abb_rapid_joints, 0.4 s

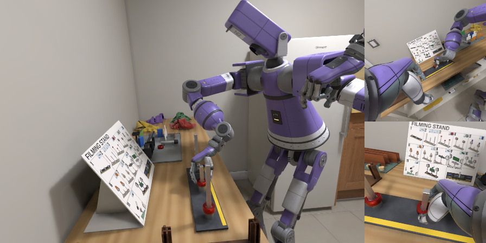R joints 109 15 -123 108 -152 76 -22, 493 22 853, 23 37 -90, 85 -53 0, 20, tips 14 21 124, 15 69 125, 6 43 71, -10 40 63. L joints 18 65 60 135 117 -105 19, 259 294 1163, -13 -22 -97, -86 50 0, 29, tips 15 -16 124, 15 -78 125, 7 -43 74, -10 -40 66. Torso joints 451. Base. Camera 858 626 1283, -43 -87 -25, -89 46 -6
T_ROB_R: MoveAbsJ [108.8,15.4,-122.7,108.4,-152.0,75.7,-22.1], vmax, fine, tool0;
T_ROB_R: g_MoveTo 19.9;
T_ROB_R: Set_thumb [14.3,21.4,124.0];
T_ROB_R: Set_index [15.5,69.2,124.8];
T_ROB_R: Set_middle [6.3,43.5,71.2];
T_ROB_R: Set_ring [-9.7,40.2,63.1];
T_ROB_L: MoveAbsJ [17.6,65.5,59.9,134.9,117.1,-104.7,18.7], vmax, fine, tool0;
T_ROB_L: g_MoveTo 29.5;
T_ROB_L: Set_thumb [14.8,-16.0,124.0];
T_ROB_L: Set_index [14.8,-77.6,125.2];
T_ROB_L: Set_middle [6.6,-43.4,74.1];
T_ROB_L: Set_ring [-9.8,-40.2,66.2];
Set_torso [451.1];
Set_base [0.0,0.0,0.0];

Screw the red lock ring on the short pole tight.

T_ROB_R: MoveAbsJ [98.5,0.6,-109.4,88.0,-134.1,104.4,-1.1], vmax, fine, tool0;
T_ROB_R: g_MoveTo 5.5;
T_ROB_R: Set_thumb [17.1,31.2,122.1];
T_ROB_R: Set_index [16.1,63.3,122.8];
T_ROB_R: Set_middle [6.4,43.5,66.3];
T_ROB_R: Set_ring [-9.7,40.3,58.2];
T_ROB_L: MoveAbsJ [17.5,65.5,59.7,134.8,117.0,-104.6,18.6], vmax, fine, tool0;
T_ROB_L: Set_thumb [14.2,-15.5,124.0];
T_ROB_L: Set_index [14.8,-77.7,125.2];
T_ROB_L: Set_middle [6.6,-43.2,73.8];
T_ROB_L: Set_ring [-9.9,-40.1,65.4];
Set_base [0.0,-0.1,0.0];
